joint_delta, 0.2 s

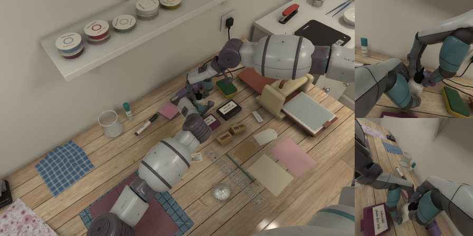R joints -31 118 61 95 110 -44 -17, 806 -334 110, 0 0 -100, 74 68 0, 16, tips 21 38 153, 31 78 154, 6 71 154. L joints 100 7 -77 92 17 -64 122, 804 -332 48, 21 -73 -65, -96 -29 1, 39, tips 21 -27 153, 29 -86 154, 5 -87 154. Torso joints 277. Camera 253 124 974, 49 -30 -82, -60 -80 -6

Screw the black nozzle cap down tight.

R539497451554329535784485t505531489i499479492m500491496 L497500498498497502501485t503469491i500523493m501512496 T503
